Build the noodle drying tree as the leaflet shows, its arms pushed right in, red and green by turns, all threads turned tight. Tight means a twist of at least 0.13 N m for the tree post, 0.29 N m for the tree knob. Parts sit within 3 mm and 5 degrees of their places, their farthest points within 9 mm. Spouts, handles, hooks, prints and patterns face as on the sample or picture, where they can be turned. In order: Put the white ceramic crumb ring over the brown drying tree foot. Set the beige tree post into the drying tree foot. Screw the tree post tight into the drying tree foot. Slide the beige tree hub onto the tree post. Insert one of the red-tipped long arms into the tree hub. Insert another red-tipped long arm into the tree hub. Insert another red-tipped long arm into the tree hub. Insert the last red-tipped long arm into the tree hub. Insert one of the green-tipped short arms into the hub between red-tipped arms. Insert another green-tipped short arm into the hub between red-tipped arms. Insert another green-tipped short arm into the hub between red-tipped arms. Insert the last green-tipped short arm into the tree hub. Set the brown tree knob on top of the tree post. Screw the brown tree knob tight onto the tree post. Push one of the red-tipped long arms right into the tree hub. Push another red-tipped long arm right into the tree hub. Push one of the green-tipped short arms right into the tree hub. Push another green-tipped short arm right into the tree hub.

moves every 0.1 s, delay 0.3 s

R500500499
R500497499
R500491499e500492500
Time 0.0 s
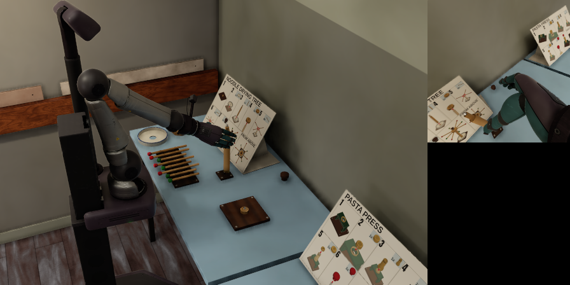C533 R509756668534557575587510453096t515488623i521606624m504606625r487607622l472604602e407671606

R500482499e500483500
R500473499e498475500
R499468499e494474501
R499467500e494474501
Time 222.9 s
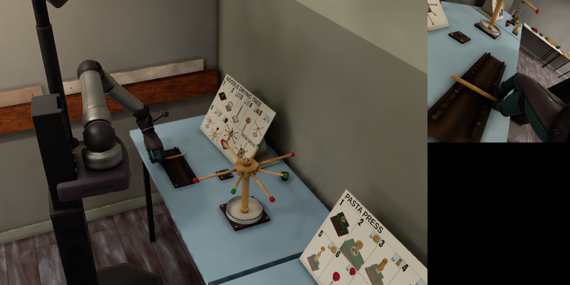C533 R442825720515599499538493408007t516537625i522557626m504561626r488550618l472566609e378708708

R501488498
R503476494500502500500
R512466481500506500500
R522463467501511500500
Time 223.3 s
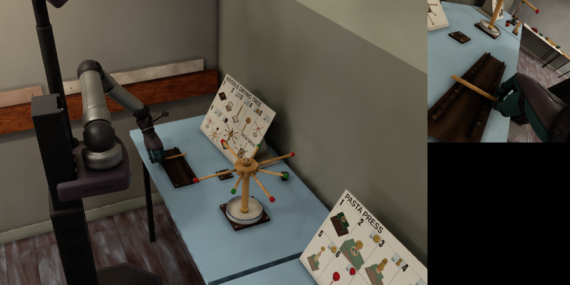C533 R442824720515599499538493408007t515537625i522557627m504561626r489550618l472566609e378708708

R530463456501514499500
R533464451501516499500
R534464450501516499500
R534464449501516499500
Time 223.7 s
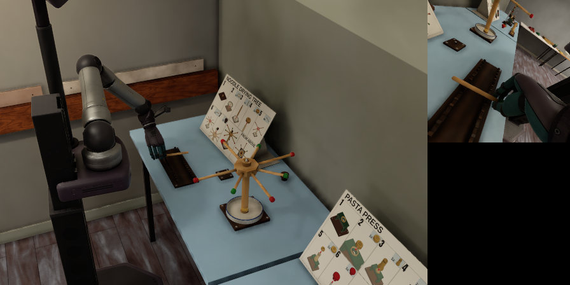C533 R447814714515599498530494405007t515537625i522557627m504560626r489550618l472566609e381698704

R534464449502516499500
R534465449501517498500
R534465449501517498500
R534465450501516498500
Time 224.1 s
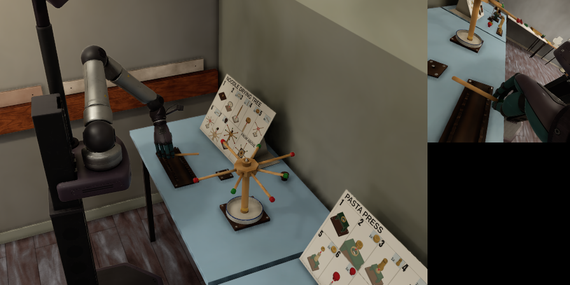C533 R457803699516599497514495401007t515537625i522557627m504560626r489550618l472566609e387690701

R534464449501516499500
R534464449501516499500
R534464449501516499500
R534464450501516498500
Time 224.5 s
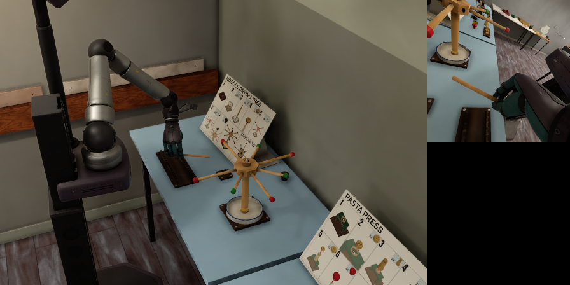C533 R470790680517598496492497400007t515537625i522557627m504560626r489550618l472566609e398680696

R533465451501516498500
R531468453501515498500
R527481463501511499500
R522494475
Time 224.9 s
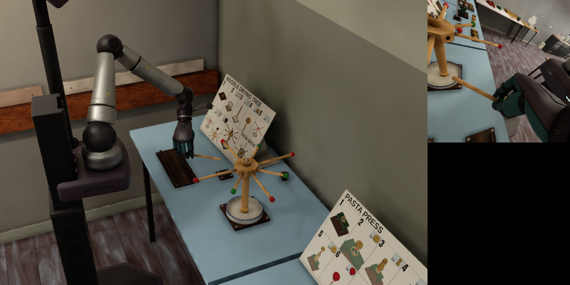C533 R481779665517598494476498403007t515537625i522557627m504560626r489550618l472566609e406676692

R514502487500503500500
hold
hold
hold
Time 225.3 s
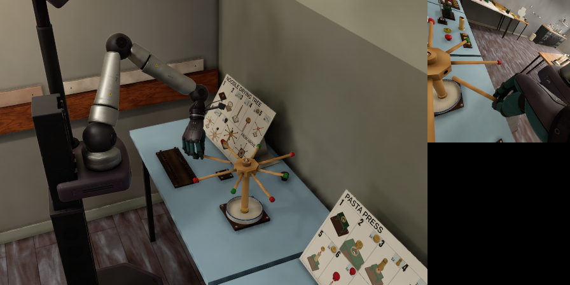C533 R491772651517598493462500407007t515537625i522557627m504560626r489550618l472566609e417674689

hold
hold
R499500499
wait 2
R501501498500499498500
R503501497500498498500
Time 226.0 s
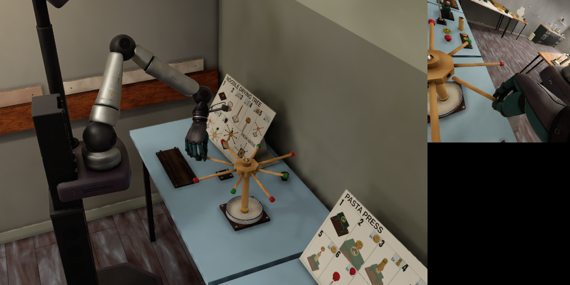C533 R492772651517598492461499408007t515537625i522557627m504560626r489550618l472566609e418675689

R502500497499498498500
R501499497
R502499497
R504500497
R506500496
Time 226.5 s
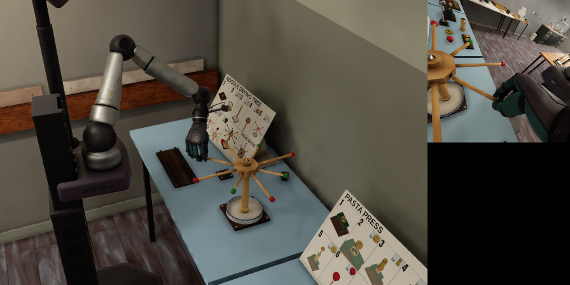C533 R493772650518598492463500407007t515537625i522557627m504560626r489550618l472566609e417675689

R505500496
R503499497
hold
hold
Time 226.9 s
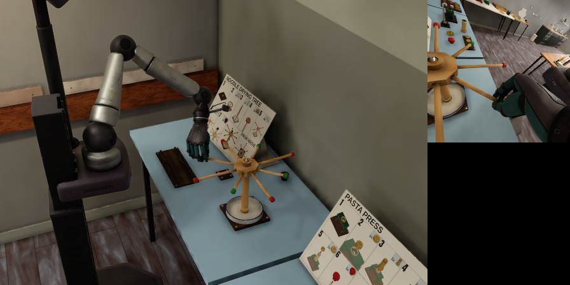C533 R495772650519598492463499407007t515537625i522557627m504560626r489550618l472566609e418676690

hold
R506500496
R511500494
R516500492
R516499492
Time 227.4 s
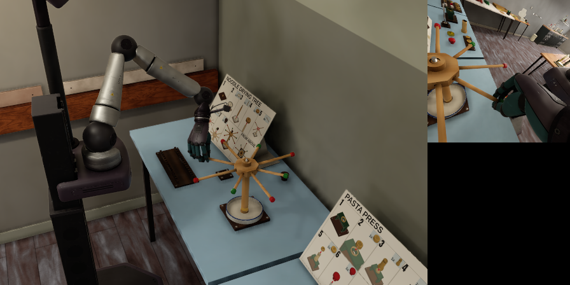C533 R495772649519598492463499407007t515537625i522557627m504560626r489550618l472566609e419676690

R511499493
hold
R502499498t498503499m500499499
R500500499t499505499m501498499r499500501
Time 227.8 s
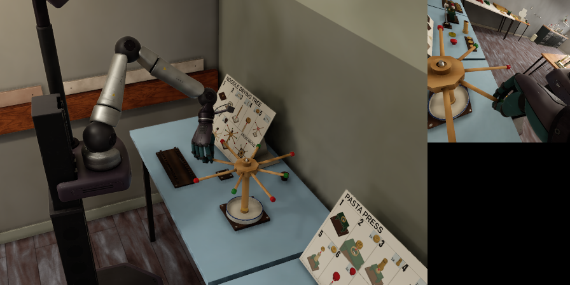C533 R500772647519598492463499407007t515537625i522557627m504560626r489550618l472566609e424678689

R499500500t499507498
R497500500t499511497m501495498r499501502
Rt500514496m501494498
Rt500516495m500492497r500502501
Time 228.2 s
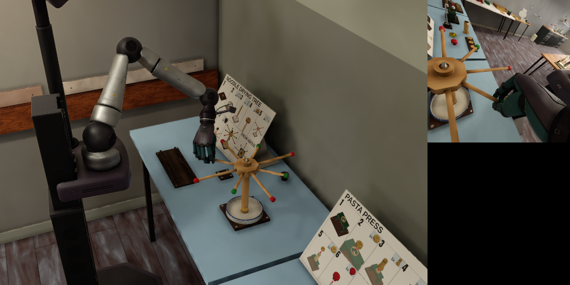C533 R501772647519598492463499407008t514536625i522557627m504561626r488550618l472566609e424678689

R498499499
hold
hold
hold
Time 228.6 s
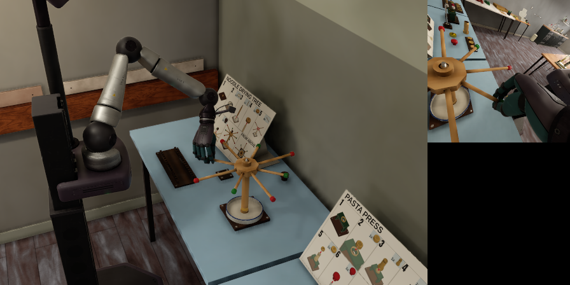C533 R500772647519598492463499407007t514537625i522558627m504561626r488551620l472566609e423677690

Rt497492500i500506501m500507500r500508501
Rt497490499m500506499r501506500
Rt499491499i499506500m501506499r501506500
Rt499488499i500506500m500507499r501506500
Rt498491499i500506500m500506500r500508501
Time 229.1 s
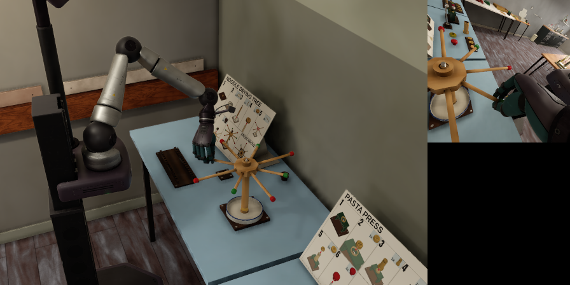C533 R500772647519598492463499407011t514536625i522560627m504564626r488554620l472566609e423677690

Rt498494500i500506500r499509501
Rt498499500i500506500r499509501
Ri500506499r499509501
Ri500504499
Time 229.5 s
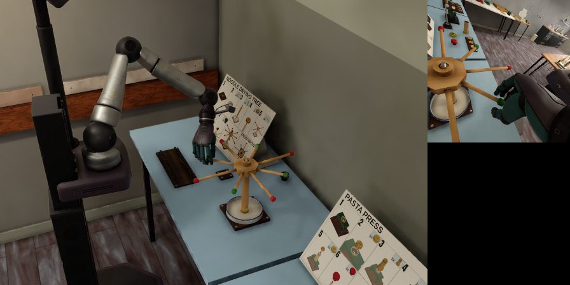C533 R500772647519598492463499407033t511522624i521568628m504572625r488564620l472566609e423677690

Ri500501499
Ri500498499
hold
hold
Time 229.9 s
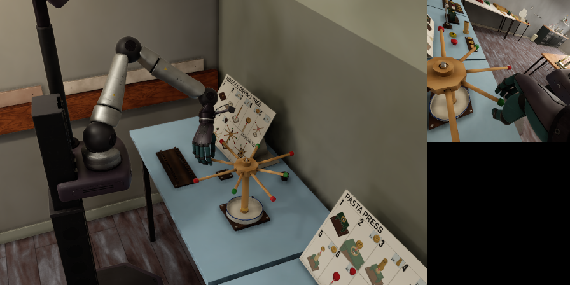C533 R500772647519598492463499407035t510523624i521573626m504573625r487573621l472566609e423677690

R497493499
R495485500
R494475500
R494470501
R495471500
R496476501
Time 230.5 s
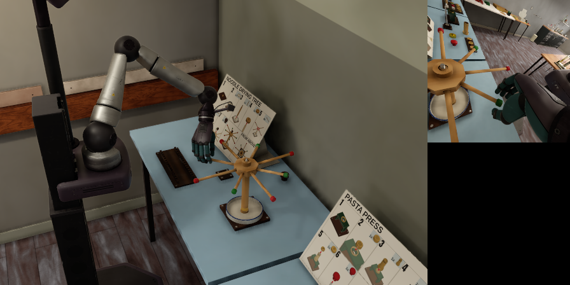C533 R499768648519598492463499407034t510523624i521571626m504573625r487573621l472566609e420675688

R497485500
hold
hold
hold
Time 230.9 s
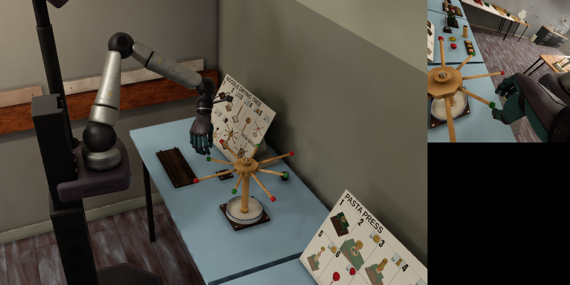C533 R498760648519598492463500407034t510523624i521571626m504573625r487573621l472566609e417672686

B501501500
B506507500
B516519500
B525531500
R501501503500500500500 B530537501
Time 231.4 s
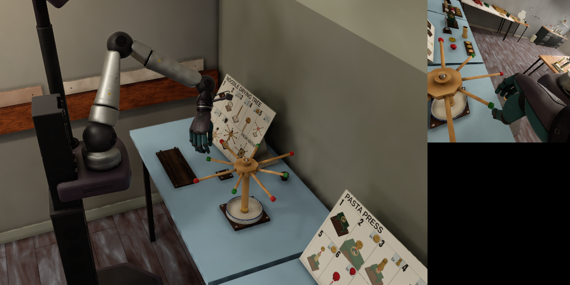C533 R498759648519598492463499407034t510523624i521571626m504573625r487573621l472566609e417671686

B527535501
B520525500
B509511500
hold
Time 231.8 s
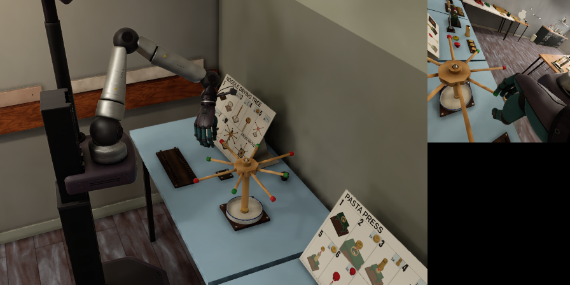C533 R504760664519598492463499407034t510523624i521571626m504573625r487573621l472566609e423671703

hold
hold
hold
hold
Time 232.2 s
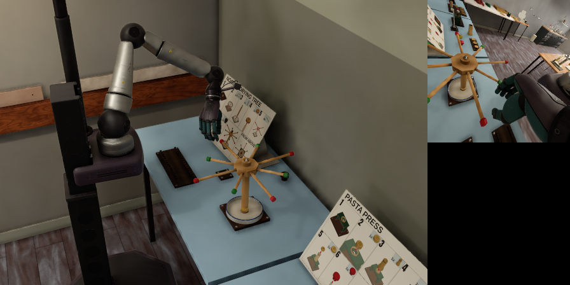C533 R506759669519598492463500407034t510523624i521571626m504573625r487573621l472566609e424670705

hold
hold
hold
Rt501497501i500505501m500502501r500499500
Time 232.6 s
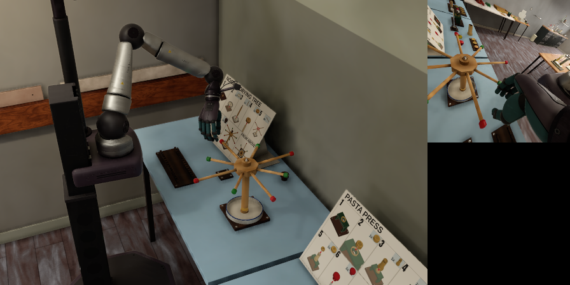C533 R506760669519598492463500407034t510523624i521571626m504573625r487573621l472566609e425671706

Rt502486502i501516502m500510502r500488495l502495498
Rt503474501i501524501m501522502r502471476l505481488
Rt504471499i502528498m502527501r502468456l508472468
Rt504477497m502524498r503481456l505479458
Ri501511497r502494471l502493467
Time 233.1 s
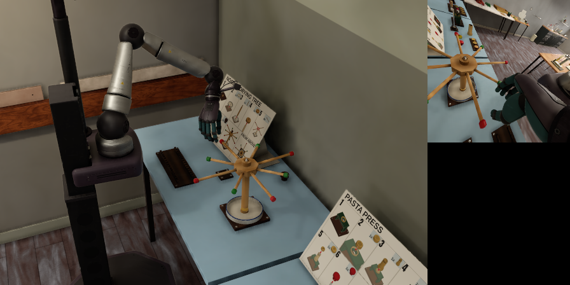C533 R506760669519598492463500407050t511515625i522581628m504578627r487566619l473563608e425671706

Rr500500489
Rl500500495
Rr500501496l500500495
Rl500500496
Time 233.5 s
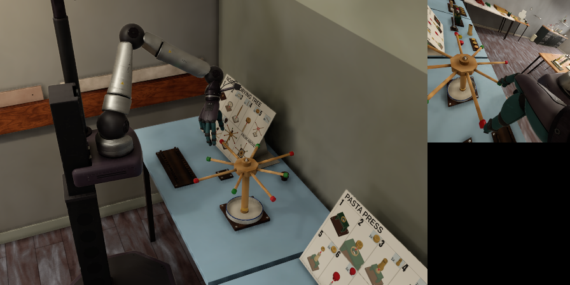C533 R506759669519598492463500407096t515489623i523605624m506605625r490540571l479539565e425671706

Rr500500498l500500498
Rr500500499
hold
hold
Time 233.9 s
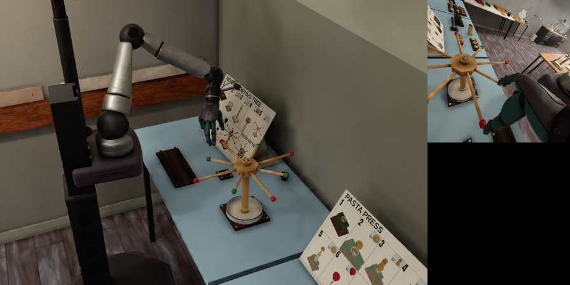C533 R506760669519598492463500407096t516488623i524606624m506606625r490540566l479539559e425671706

Rl500500499
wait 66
R511498500500496501500t499514501i500488501m500491500
R524497501500491501500t499517501i500484501m500488500
R541495502500485502500t500516501i500486501m500488500
R552494503500481502500t500513500i500488500m500488500
R558495504500478503500t500507500i500488500m500488500
R560497506500477503500t500507500m500488500
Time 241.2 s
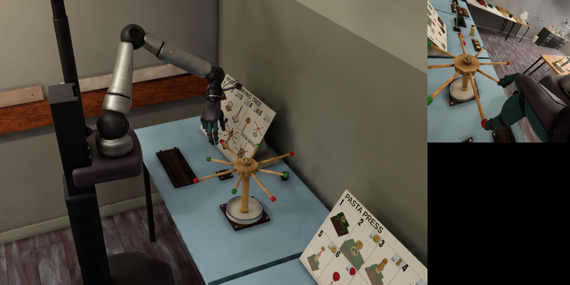C533 R511759670519598493469499405079t515501624i523593625m506597625r490540566l479539559e428672706

R560502507500477503500t500505500i500496500m500495500
R559506509500477502500i500498500m500495500
R557512509500477502500i500498500m500499500r500500499
R556517509500477502500t500508499i500494499m500495499r500500498l500501498
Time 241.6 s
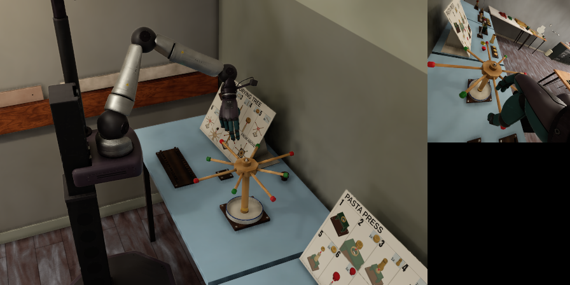C533 R530758672516599497494498400056t515511624i523580625m506583625r490540566l479539559e440676704

R554523509500477503500t500503500i500498500m500499500r499500500l500501500
R551530508501477503500t500499500i500502500m500499500r500500501l500500501
R547536508501476503500r500500501
R544542507501476502500
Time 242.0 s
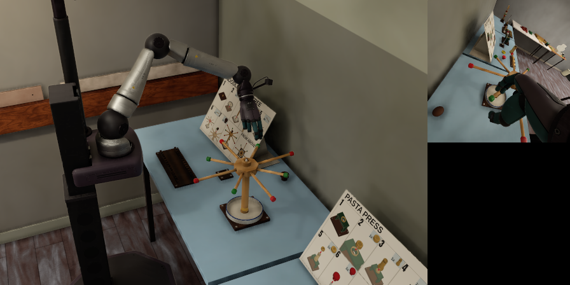C533 R548761675513599500517498402049t515515624i523578625m506580625r490540566l479539559e450680703

R540546506500476502500
R537550505500477502500
R532553504500477502500
R527555504501477503500
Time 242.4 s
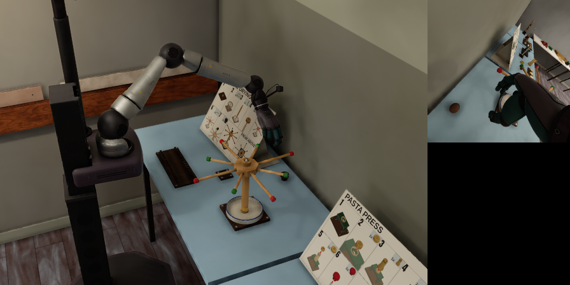C533 R566775679508600504547500412050t515514624i523579625m506579625r490540566l478539560e466692698

R522555503501477503500
R518554503501478502500
R514551504500481502500
R510548507500484501500
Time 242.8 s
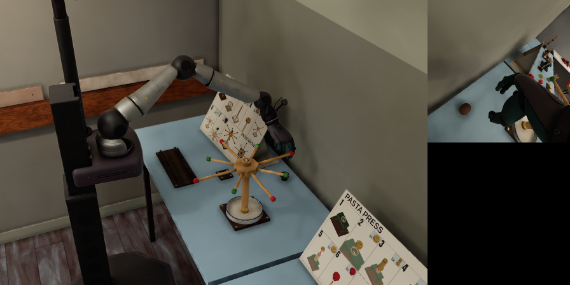C533 R577793680502600505569502427050t515514624i523579625m506579625r490540566l478539560e476702693

R506540510500489501500
R501532511
R499519509
hold
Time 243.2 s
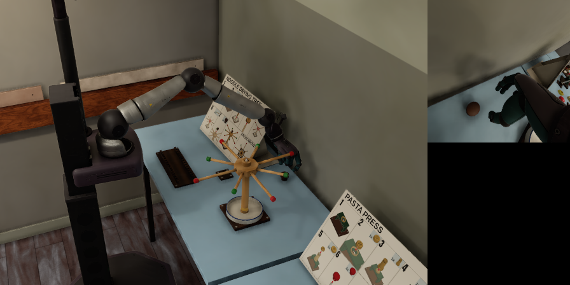C533 R582810682499600505583504444050t515514624i523579625m506579625r490540566l478539560e483713689

hold
hold
hold
hold
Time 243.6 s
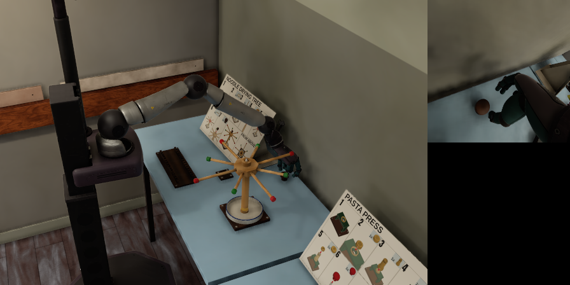C533 R583817685498600505585504447050t515514624i523579625m506579625r490540566l478539560e483717690

hold
R499498499
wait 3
R497504506
R495509512
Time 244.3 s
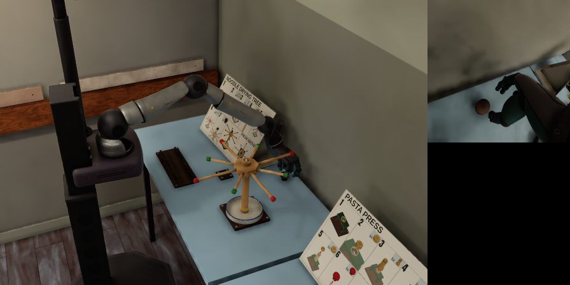C533 R582816685498600505585504447050t515514624i523579625m506579625r490540566l478539560e483717690

R493515516
R495518514
R496518509
R498517504
R499511501
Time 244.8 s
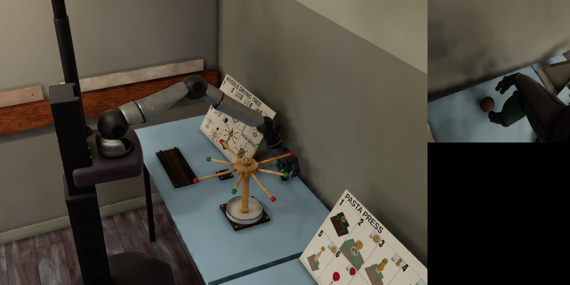C533 R581819689498600505585504447050t515514624i523579625m506579625r490540566l478539560e482719692

hold
hold
hold
Rt500506500i500495500m500495500
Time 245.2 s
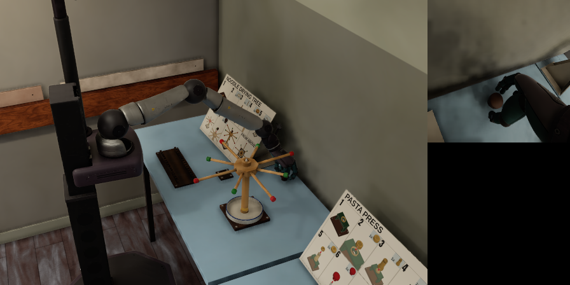C533 R581825691498600505585504447050t515514624i523579625m506579625r490540566l478539560e483724693

hold
Ri500495500
Rt500504500i500495500m500496500
Rt500503500i500495500m500496500
Rt500503500i500495500m500496500
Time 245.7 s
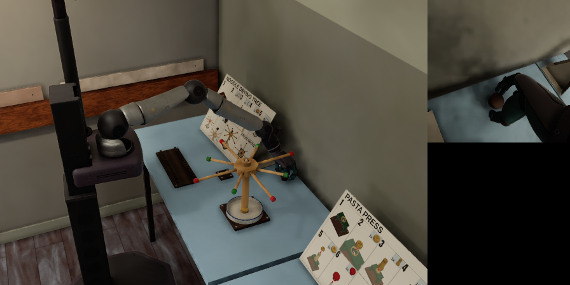C533 R581826691498600505585504447043t515518624i523576625m506576625r490540566l478539560e483724693

Rt500503500i500495500m500496500
Rt500499500i500501500m500496500
Ri500501500m500498500
Rt501508499i500496499m500498499r500500499l501500499
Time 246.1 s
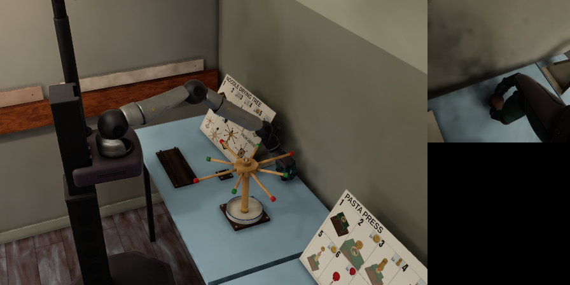C533 R581826691498600505585504447035t515521624i524571625m506571625r490540566l478539560e483724693

Rt501516497i499492498m500496498r500500497l501500497
Rt501513498i499494499m500497499
Rt501513498i499494499m500495499r500500497
Rt501513497i499493498m500494498r500500497l501500497
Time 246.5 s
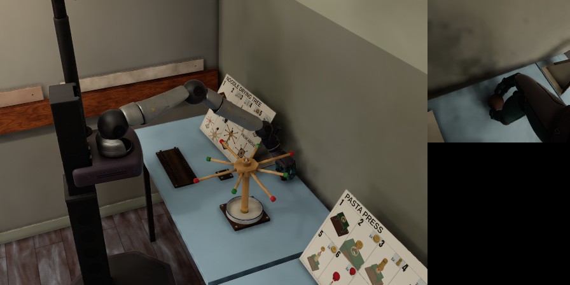C533 R581826691498600505585504447033t515521624i524570625m506570625r490540566l479539559e483724693

Rt501514497i499491498m500492498r500500497
Rt501515497r500500497
Rr500500497l500500498
Rt501516496l500500498
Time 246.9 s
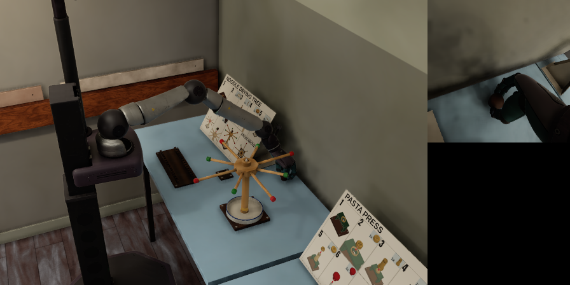C533 R581825691498600505585504447032t515523624i523570625m506570625r490540562l479539556e483724693

R499499499t501517496i499491498r500501497
Rl500501498
Rm500492497
Rt502518496r499501499
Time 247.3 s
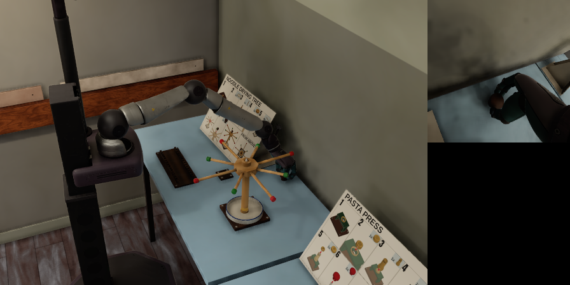C533 R581825691498600505585504447032t515523624i524569625m506569625r491540559l479539553e483724693

Ri499490498l500501499
R500494495t502519495r499501499
R502486489m500491497r500501499
R503476482t502520495r500502499l500501500
R504468477501499500500
R503461477500495500500i498489497
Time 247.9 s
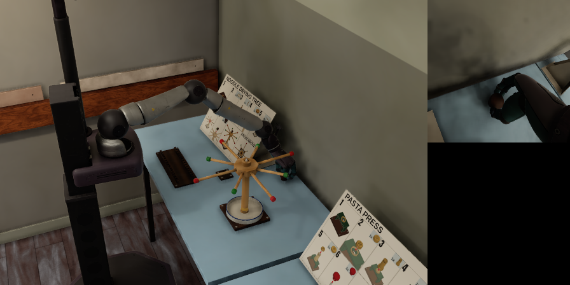C533 R581825691498600505585504447031t515523624i524569625m506569625r490542556l478541551e483723693

R502455480500489500500
R500451487500483500500
R497451492500479500500
R493452495500477500500
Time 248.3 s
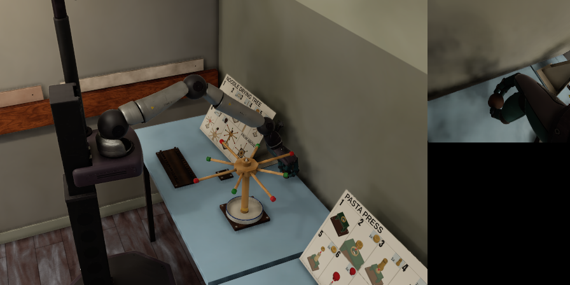C533 R582814684498600505586504449031t515523624i524569625m507569625r490543556l478542551e483711688

R489454496500476500500
R486456495501476500500
R483458494501476500500
R480459492500476500500
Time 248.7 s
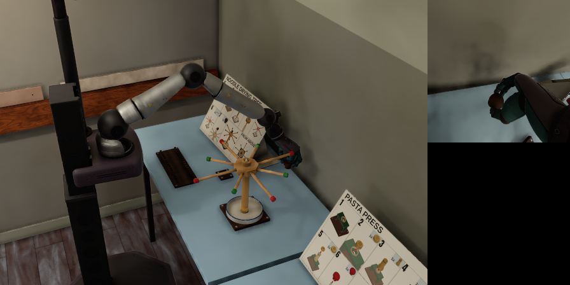C533 R581798681497600504596504472031t515523624i524569625m507569625r490543556l478542551e481694677

R477460491500475500500
R474462488500475500500
R472465484500475501500
R471467480501476501500
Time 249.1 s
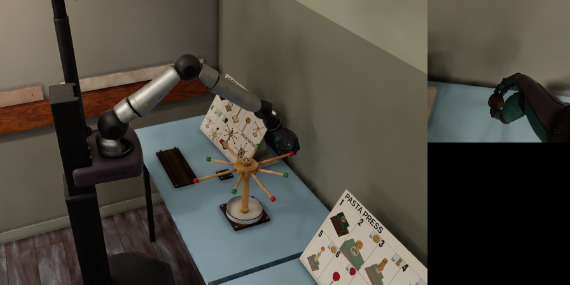C533 R575784679496600504600504499031t515523624i524569625m507569625r490543556l478542551e476680660

R470469476501476501500
R469470472501476500500
R469472469500475500500
R468474466500475500500
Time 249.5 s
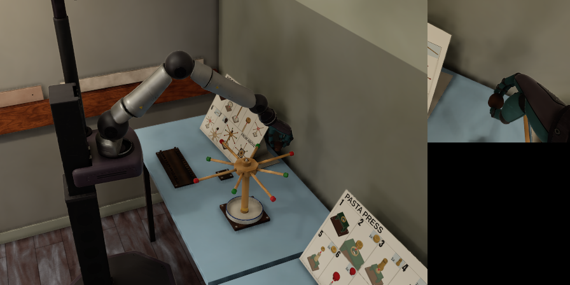C533 R566772674495600502596504528031t515523624i524569625m507569625r490543556l478542551e469672640

R468476463501475501500
R467478460501476501500
R468479458501476501500
R468480457501476501500
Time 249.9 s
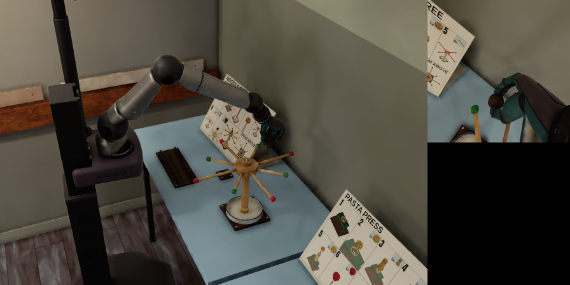C533 R556763663495600500584504555031t515523624i524569625m507569625r490543556l478542551e460669621

R468481457501476501500
R467482458501476501500
R467483459500476501500e479508470
R471490465500479501500e485509475
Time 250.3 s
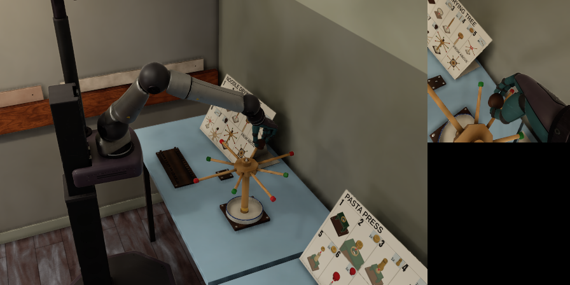C533 R546756651495600499567504574031t515523624i524569625m507569625r490543556l478542551e454669611

R479503474500484501500
R487510484501481501500
R493510493502469502500
R497504498502457502500
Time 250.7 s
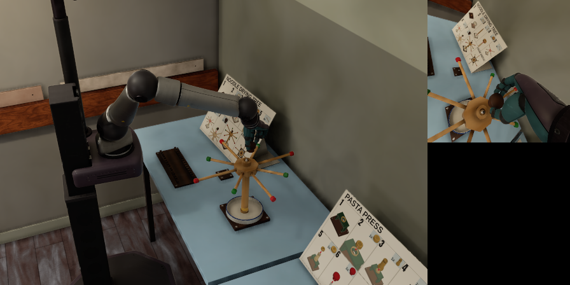C533 R535750636496600497542504591031t515523624i524569625m507569625r490543556l478542551e445671599

R499501500502450502500
R499500500502448502500
R499500500502447502500
R498500501502447502500
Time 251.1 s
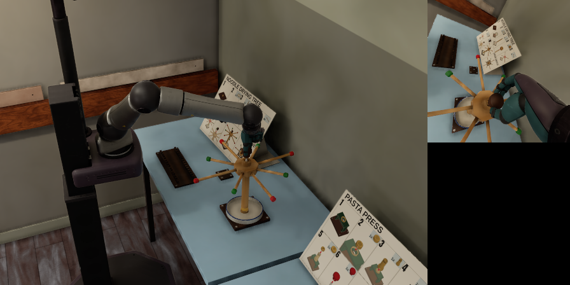C533 R533753633496600498513503599031t515523624i524569625m507569625r490543556l478542551e451678595

R498500501502447502500
R498499501502457502500t503520495m499491497
R499499501501473502500
hold
